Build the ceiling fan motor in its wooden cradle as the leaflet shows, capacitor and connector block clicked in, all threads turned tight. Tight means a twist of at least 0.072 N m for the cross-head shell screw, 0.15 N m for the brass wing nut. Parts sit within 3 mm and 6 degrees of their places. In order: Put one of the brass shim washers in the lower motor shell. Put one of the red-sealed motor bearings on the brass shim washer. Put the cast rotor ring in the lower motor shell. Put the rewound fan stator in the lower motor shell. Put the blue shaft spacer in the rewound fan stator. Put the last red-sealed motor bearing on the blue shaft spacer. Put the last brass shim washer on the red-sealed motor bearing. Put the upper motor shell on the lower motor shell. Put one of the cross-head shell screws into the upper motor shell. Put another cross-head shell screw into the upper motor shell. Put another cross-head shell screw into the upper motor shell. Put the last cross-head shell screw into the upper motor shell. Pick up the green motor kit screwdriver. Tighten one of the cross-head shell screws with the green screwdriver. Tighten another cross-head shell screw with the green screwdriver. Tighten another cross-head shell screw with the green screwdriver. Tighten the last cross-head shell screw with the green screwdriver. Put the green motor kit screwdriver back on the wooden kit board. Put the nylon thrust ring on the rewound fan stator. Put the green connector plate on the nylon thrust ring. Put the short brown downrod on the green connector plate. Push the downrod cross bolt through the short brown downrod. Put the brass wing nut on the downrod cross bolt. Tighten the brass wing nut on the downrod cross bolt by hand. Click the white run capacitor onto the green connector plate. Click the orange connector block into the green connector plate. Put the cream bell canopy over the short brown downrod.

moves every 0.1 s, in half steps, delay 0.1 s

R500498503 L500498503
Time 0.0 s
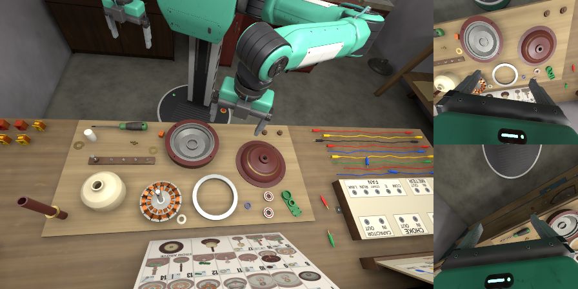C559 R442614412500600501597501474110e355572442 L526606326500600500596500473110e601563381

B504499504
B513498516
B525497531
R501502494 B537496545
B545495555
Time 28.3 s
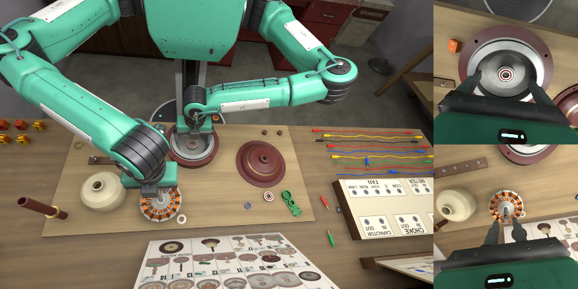C559 R481633289500600500600500509030e404584343 L500663346500600500600500509107e589582355

hold
L500496503501500502490
L500496503501500502490
L500498503500500500490
L501500502500500500495
hold
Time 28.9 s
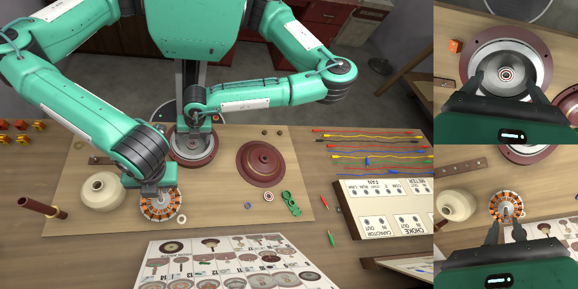C559 R481633289500600500600500509030e404584343 L500663346500600500600500509092e589582355

hold
hold
hold
R501516502
R501532502
R500536503
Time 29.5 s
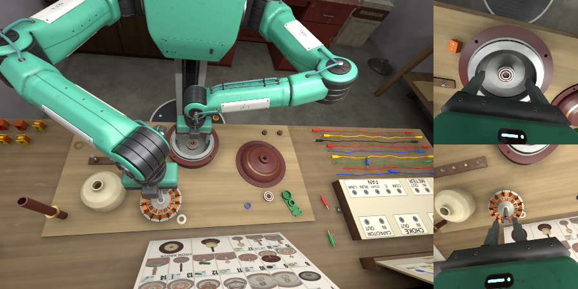C559 R481637289500600500600500509030e404586343 L500663346500600500600500509092e589582355

R500528503
R500520503
R500512500
hold
R501500502
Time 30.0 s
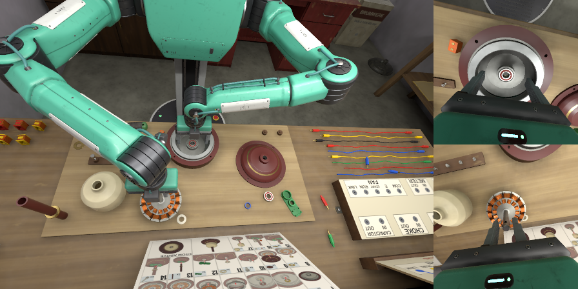C559 R481642289500600500600500509030e404588343 L500663346500600500600500509092e589582355

R500498503497500500470
hold
R500498503500500500500 L500498503
hold
hold
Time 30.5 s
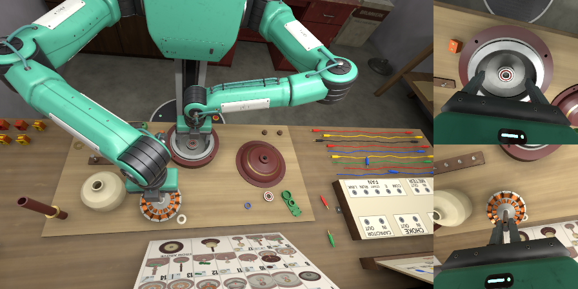C559 R481642289500600500600500509015e403588343 L500663346500600500600500509092e589582355

hold
L501472502
L505450497e506470505
L526450474
R500494503 L549468451500500500460
R501470502 L566484434500500500460
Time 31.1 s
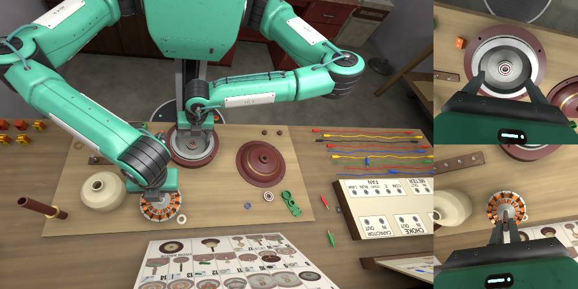C559 R481642289501600499600500509015e403588343 L504655342500600500600500509091e594577358

R503444508 L572494425500500500460
R513430535 L575498425500500500474e537508518
R522434565 L573502426499500498500e530506515
R531452586 L571504428e522512511
R535466595 L572508425e519514509
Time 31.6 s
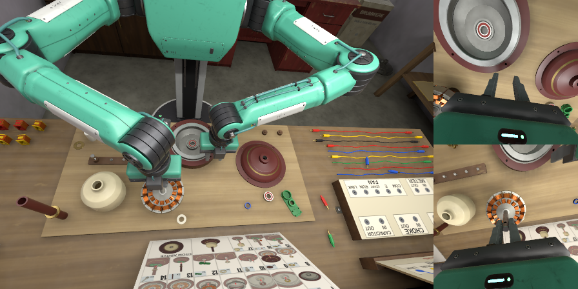C559 R484631298500600500600500509015e401582344 L523655321500600500600500509034e605578363

R536480599 L573510424e515516507
R536482599500502500500 L573510426e511518505
R537486601 L573510426e502516499
R537490601 L569512427
R535496602 L559514439
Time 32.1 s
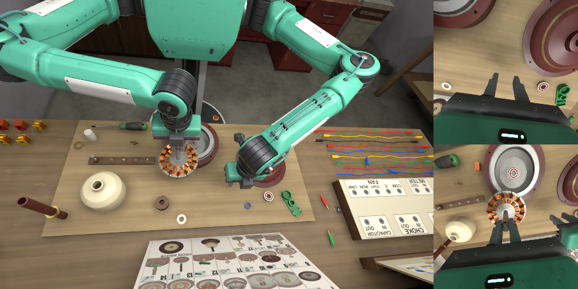C559 R493628324500600500600500508015e402580344 L543658301500600501600500509034e608582364

R535504598e523498494 L549516451
R529514582e523502494 L530514469
R522522563e520514493 L512512486
R513522540e511516495 L504508495
R505514518e508512497
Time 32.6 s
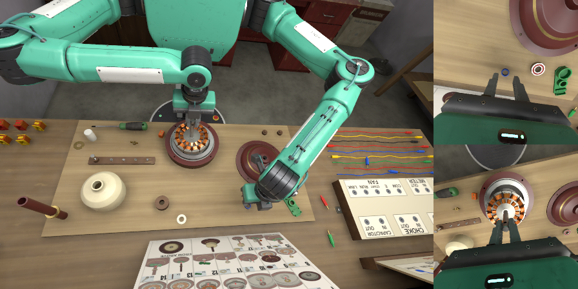C559 R500633345500600500600500508015e407582342 L552663291500600501600500509034e607585364

R500504507e502506499
Re500500500
R500492503
hold
hold
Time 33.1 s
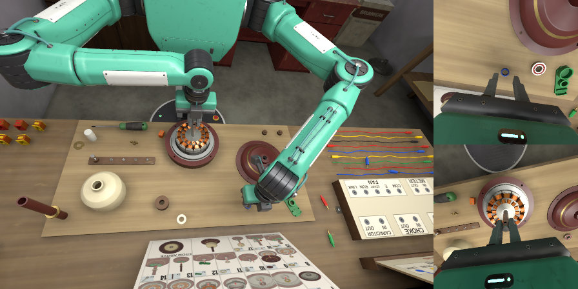C559 R501635346500600500600500508015e408583342 L552663290500600500600500509034e607586364

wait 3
L497496502
hold
hold
L498498504
hold
hold
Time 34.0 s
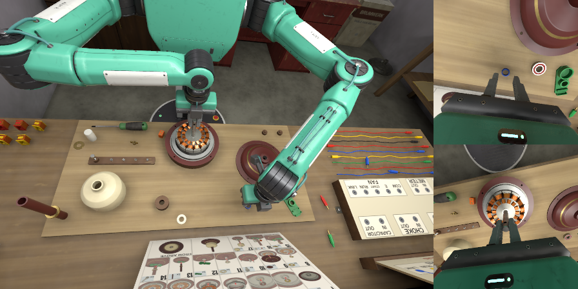C559 R501635346500600500600500508015e408583342 L552663291500600500600500509034e607585364

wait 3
R498494501499502498500
R497500502
R496502505
R498504504498500501500
R500502503
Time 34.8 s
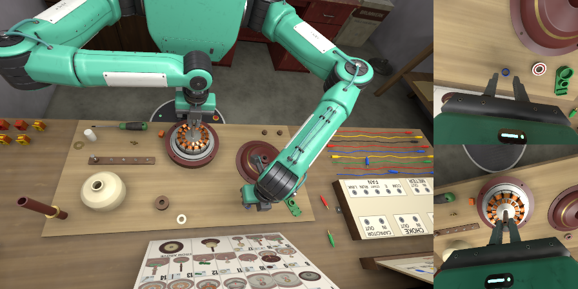C559 R501637346500600499600500507015e407584342 L552663291500600500600500509034e607586364

R500502503
R498502504
R497502502
R498502501
R500502503
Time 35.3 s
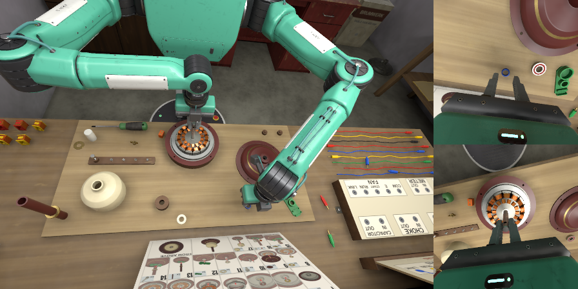C559 R500640346500600499600500507015e407585342 L552663291500600500600500509034e607586364

R500500503
R500500503
R498498501
R500496503
hold
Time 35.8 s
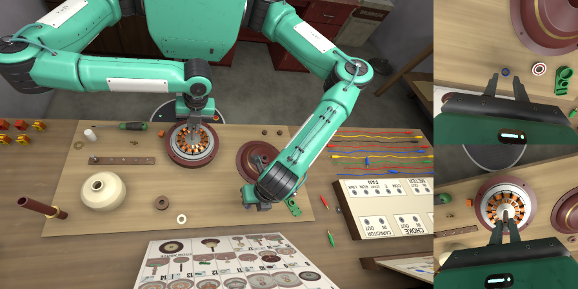C559 R501642346500600499600500507015e407586342 L552663291500600500600500509034e607586364

hold
L500500503
R497494502 L500512503
R497498502 L498526501
R498498501 L498530501
L498526501
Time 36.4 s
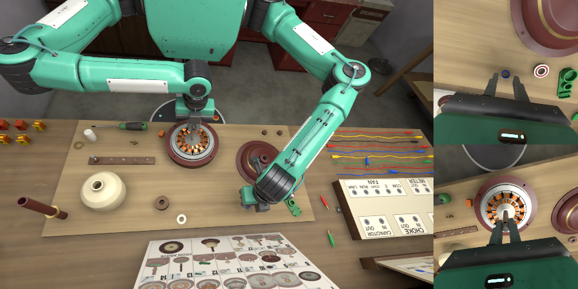C559 R500643346500600499600500507015e407587342 L552668291500600500600500509034e606588363

R500492503 L500516503
L500508503
L500504503
hold
hold
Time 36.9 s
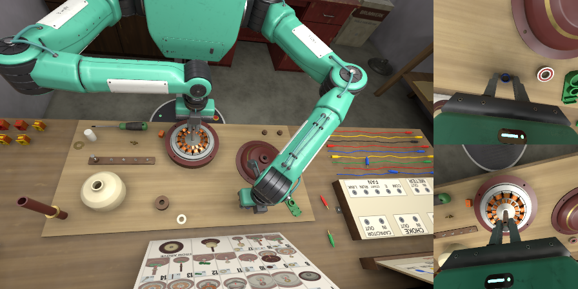C559 R501643346500600499600500507015e407587342 L552671290500600500600500509034e606590363

R500498503500500500510 L497498502500500500482
hold
L500498503
hold
hold
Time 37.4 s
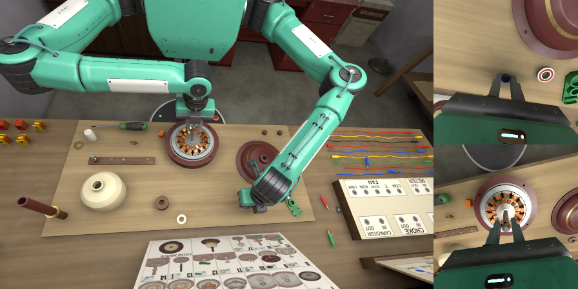C559 R501643346500600499600500507025e407587342 L552671291500600500600500509021e606590363

hold
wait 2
R498468501 L491470509
R494438502 L481444521e501466502
R477432502 L463432541
R454450501500500500521 L447438560
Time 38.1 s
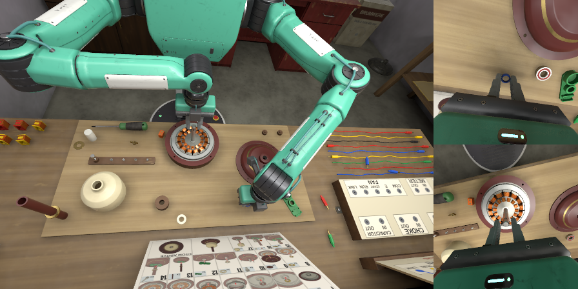C559 R500635346500600499600500507025e405582343 L549664293500600500600500509021e607584364

R426476496 L435446571
R404500492e407502534 L433450572e498468501
R394514492 L431452573e492468499
R395520493 L430452574e484470494
R398526494 L431454576
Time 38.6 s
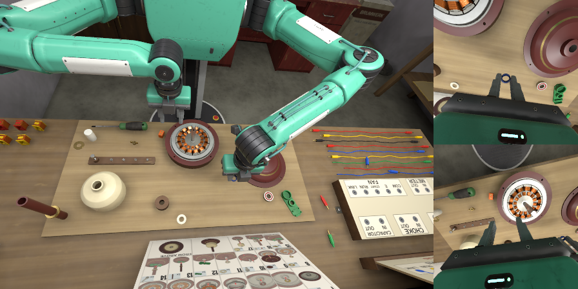C559 R477632344500600499600500507046e381583352 L532650312500600500600500509021e606575365

R398530491 L433456574
R399532493 L433458574
R399532493 L431458576
R402532493 L431458576e461470486
R401534494500498500500 L433462574e459466487
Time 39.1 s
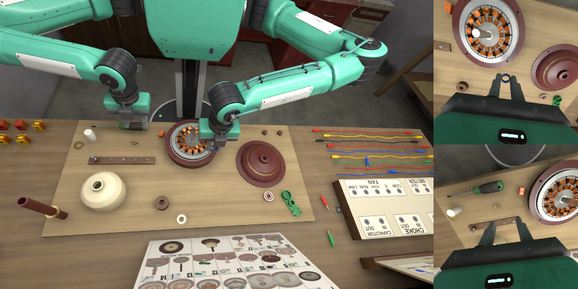C559 R450641341501600499600499507046e358589370 L514638331500600500600500509021e599568362

R402536493 L441470566
R404536492 L452480556
R404538492e452504571 L469492539
R405536494 L485500520
R404536492500500503500 L495502511
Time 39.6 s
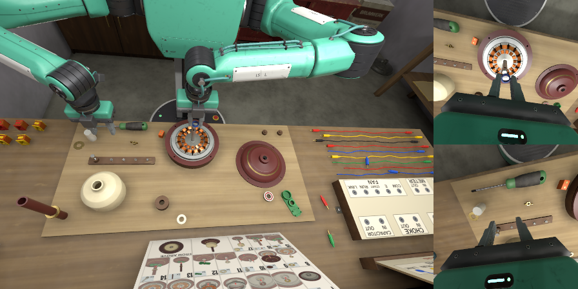C559 R423651339501600499600499508046e342592391 L500633345501600500600499509021e591564360

R408538494
R421538495
R438532495 L501500502
R462524498
R481516501
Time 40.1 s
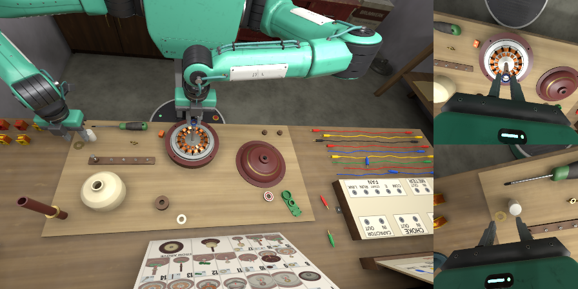C559 R402661337501600500600499508046e336594403 L500633346500600500600500509021e591564359

R494508502500498500500
hold
R501498502
hold
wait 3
R504496502 L506500501
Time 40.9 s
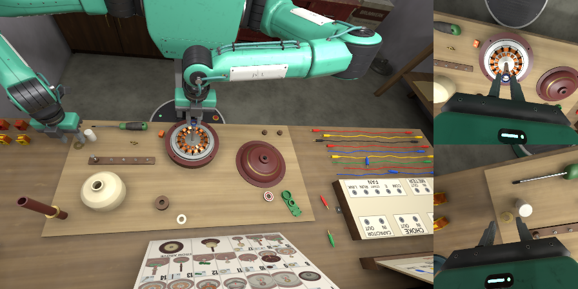C559 R400663337501600500600499509046e336594404 L500633346500600500600500509021e591564359

hold
R503498500
R503498500
hold
hold
hold
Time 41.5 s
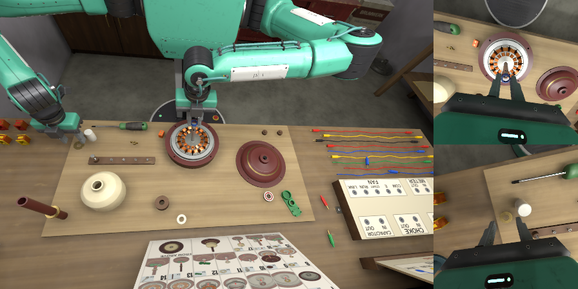C559 R401663336501600500600499509046e336594403 L500634346500600500600500509021e591564359

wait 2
L502500503
L501506502
L501510502
L501510502
L501508502
L501508502
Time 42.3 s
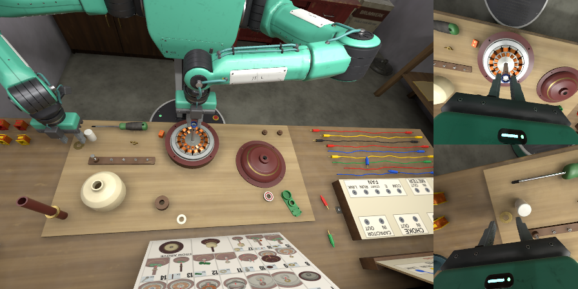C559 R401663336501600500600499509046e336594403 L500636346500600500600500509021e591566359

L503508500
L504508502
L502506503
hold
hold
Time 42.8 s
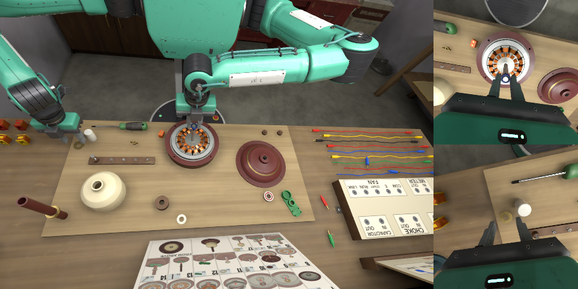C559 R401663336501600500600499509046e336594403 L500638346500600500600500509021e591567359

L501522502
L503548500e494520492
L503562500
L501564502
L501554502
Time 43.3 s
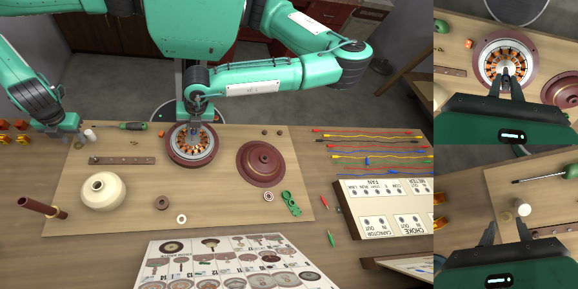C559 R401663336501600500600499509046e336593403 L500650346500600500600500509021e590572357

L503538500
L501522502
L502516503
L503508500
L503502500500500500510
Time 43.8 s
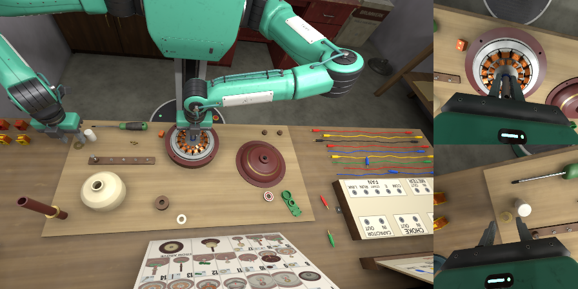C559 R401663336501600500600499509046e336593403 L500657346500600500600500509021e589577356

L501498502500500500509
hold
hold
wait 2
L502462503
L502424503e507456510
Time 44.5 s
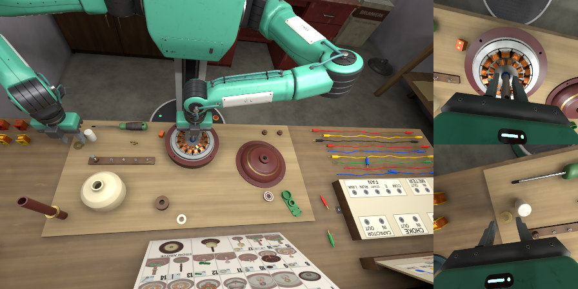C559 R401663336501600500600499509046e336593403 L500657346500600500600500509030e590575356

L502400503e506446513
L504398502e509444516
L522420489e523462518
L546448472500500500517
L574480455
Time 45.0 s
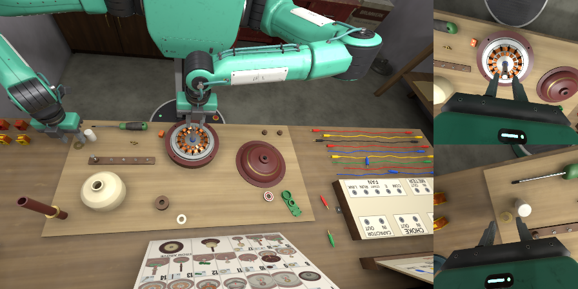C559 R401663336501600500600499509046e336593403 L503634344500600500600500509030e596564361

L588506445
L595522440
L593530441e553526526
L590534444e547524525
L587536443e541526523
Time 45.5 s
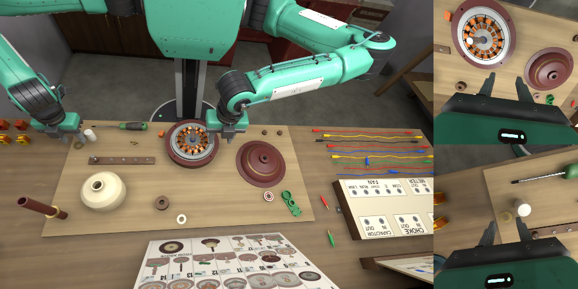C559 R401663336501600500600499509046e336593403 L527637329500600501600500509047e611570369

L588538445e537530521
L590542444e534530520
L590542444497500500500e526528516
L588544445e522528514
L587544446e517530510
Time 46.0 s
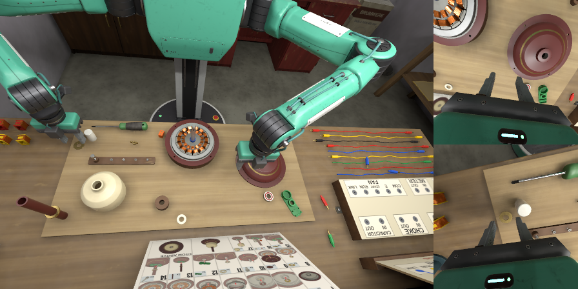C559 R401663336501600500600499509046e336593404 L550649313500600500600500509047e620577374

L585544447e512530506
L575542454e502524499
L561540462
L539530475
L519518489
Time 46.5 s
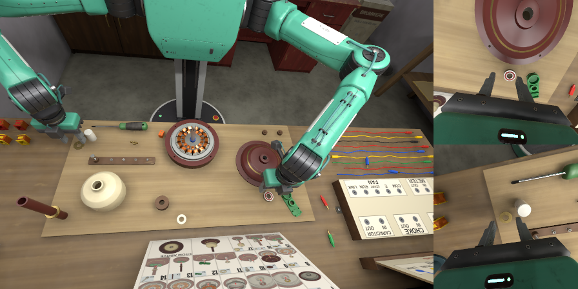C559 R401663336501600500600499509046e336594404 L570661300500600500600500509047e622584375

L508508497
L503502500
hold
hold
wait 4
L501514502
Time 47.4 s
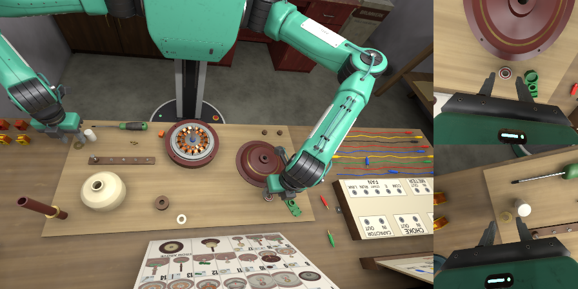C559 R401663336501600500600499509046e336594404 L571663299500600500600500509047e622585375

L500530500
L500534500
L501526502
L501518502
L501510502
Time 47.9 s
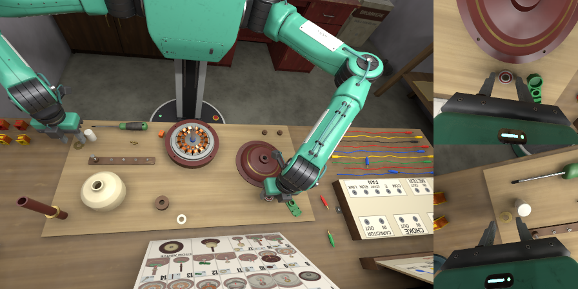C559 R401663336501600500600499509046e336594404 L571670299500600500600500509047e621588374

L501504502
L500502503
L500500503500500500482
hold
hold
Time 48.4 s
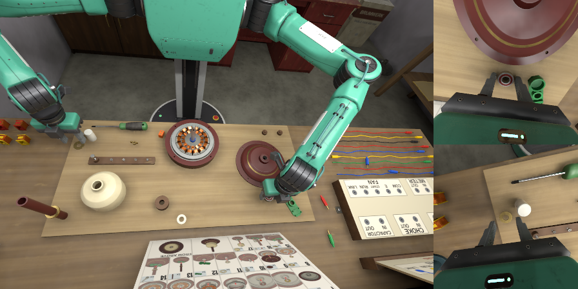C559 R401663336501600500600499509046e336594404 L571671299500600500600500509034e621589374

hold
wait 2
L493474507
L482450515
L458438530e496464498
L436442545
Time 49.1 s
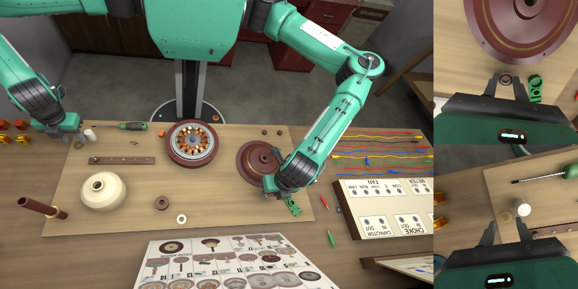C559 R401663336501600500600499509046e336594404 L567663302500600499600500509034e621584375

L424448551
L420454554
L419456555
L420460556
L420458556e472474481
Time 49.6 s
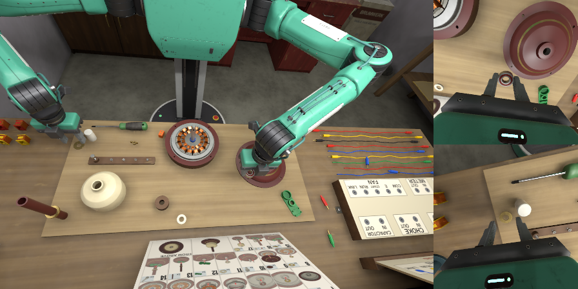C559 R401663336501600500600499509046e336593404 L545651316501600499600499509034e618578372

L420458556e465468478
L418460558
L418464558
L419464555
L422464555
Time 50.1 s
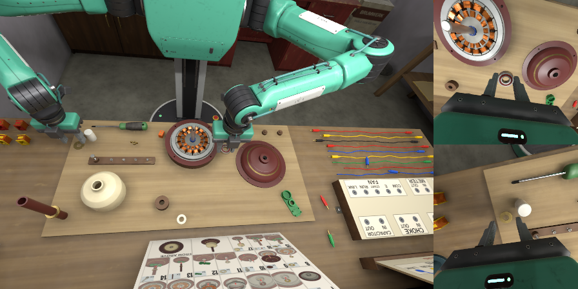C559 R401663336501600500600499509046e336593403 L523640331501600499600499509034e608570366

L418464558e444474473
L420466556e440472474
L430474550e445480478
L444484539501500502500e453488482
L464494528
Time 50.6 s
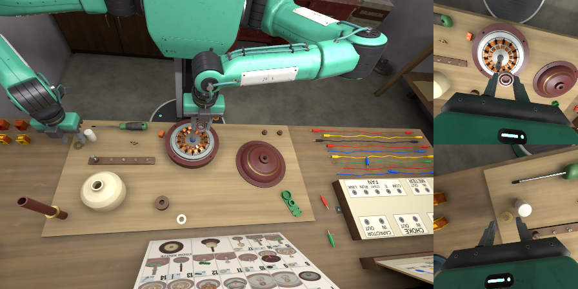C559 R401663336501600500600499509046e336593403 L503633344501600500600499509034e594564360

L482502515
L494504509
hold
hold
L501498502
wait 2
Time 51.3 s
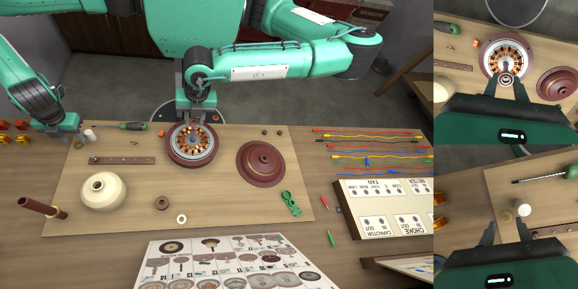C559 R401663336501600500600499509046e336593403 L500634346500600500600500509034e591564359

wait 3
L501502502
L501506502
L503510500
L504510502
L502508503
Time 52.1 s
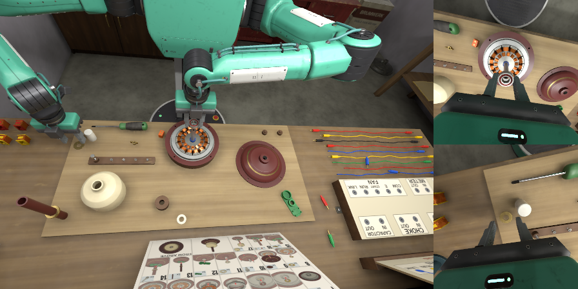C559 R401663336501600500600499509046e336593403 L500636346500600500600500509034e591565359

L501508502
L501508502
L501508502
L502506503
hold
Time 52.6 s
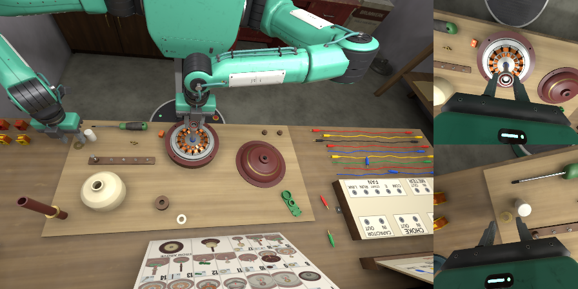C559 R401663336501600500600499509046e336593403 L500638346500600500600500509034e591567358

hold
hold
R501518502 L501522502
R501536502 L501546502
R501536502 L503562500
R503522500 L503564500e491532491
